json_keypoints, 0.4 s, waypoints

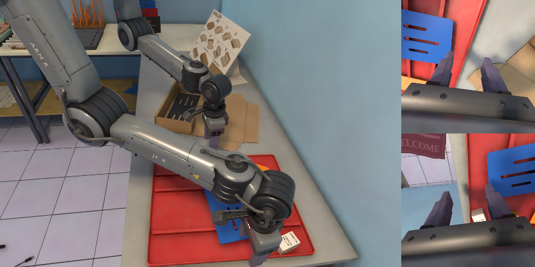R 469 -395 86, -1 1 -100, -25 97 1, 60. L 380 -46 88, 0 0 -100, -25 97 0, 50. Base. Camera 330 -656 657, 2 75 -66, 100 2 5
{"right": {"points": [470.1, -396.2, 206.2, 479.3, -433.9, 85.8, 459.5, -356.5, 86.6]}, "left": {"points": [379.6, -46.4, 208.2, 370.7, -12.3, 88.2, 388.3, -80.4, 88.2]}, "base": [0.0, 0.0, 0.000]}

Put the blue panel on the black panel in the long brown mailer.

{"right": {"points": [469.4, -394.5, 189.2, 478.6, -432.5, 68.9, 458.9, -355.1, 69.4]}, "left": {"points": [379.6, -46.5, 191.2, 370.7, -12.5, 71.2, 388.3, -80.6, 71.2]}}
